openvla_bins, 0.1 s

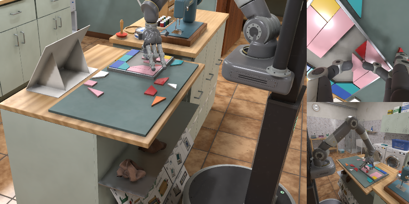R -18 -211 1854, -3 90 44, 41 41 -81, 24, tips 0 -26 158, 30 113 167, 0 22 160, -30 113 167. Base. Camera 756, 5 -88 -48

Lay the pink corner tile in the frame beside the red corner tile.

128 129 129 127 129 128 35 128 128 128 128 128 128 128 128 128 128 128 128 128 128 128
